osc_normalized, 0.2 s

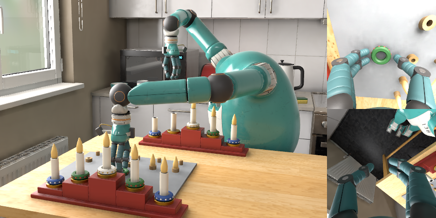R 299 -173 249, -1 -1 -100, -42 91 0, 34, tips 0 -26 146, 12 24 146, -12 25 147. L 558 438 28, 1 1 -100, -38 -93 -1, 54, tips 0 36 145, 12 -35 146, -12 -35 146. Base. Camera 611 1651 467, -15 -97 -20, -99 15 1

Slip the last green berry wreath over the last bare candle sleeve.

[0.000, 0.000, 0.000, 0.000, 0.000, 0.000, 0.46, 0.000, 0.000, 0.000, 0.000, 0.000, 0.000, 0.000, 0.000, 0.000, -0.001, 0.002, -0.035, 0.000, 0.000, 0.000, 0.13, 0.000, 0.000, 0.000, 0.000, 0.000, 0.000, 0.000, 0.000, 0.000, 0.000, 0.000, 0.000]
